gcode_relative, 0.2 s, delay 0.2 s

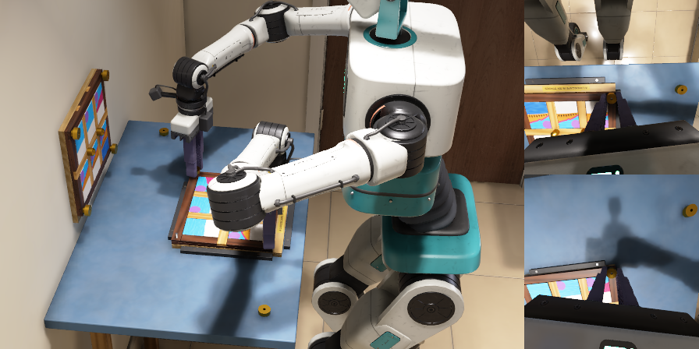R 482 -112 42, 0 0 -100, -26 -96 0, 22. L 282 118 43, 0 0 -100, -13 99 0, 22. Base. Camera 174 1424 1207, 8 -79 -60, -99 -11 1

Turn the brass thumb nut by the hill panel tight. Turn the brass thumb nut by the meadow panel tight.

T1 G91 G1 X-0.8 Y0.5 Z-0.1 A0.0 B0.0 C-24.5 S33.1
T2 G91 G1 X0.0 Y0.0 Z0.0 A0.0 B0.1 C-24.0 S33.2
